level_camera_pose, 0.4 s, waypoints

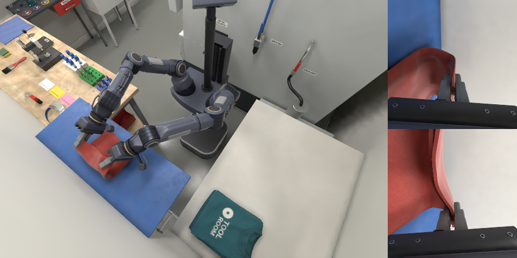R -509 690 257, -62 37 -70, -21 -93 -30, 6. L -381 692 167, -86 33 -40, -21 -93 -30, 7. Base. Camera 2055, -3 91 42, 100 3 0
R373673314438537430479407470006 L405673292414533460479407470007 B500500500

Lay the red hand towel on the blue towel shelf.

R373675315440541432476409466007 L405675292415536461477409467007
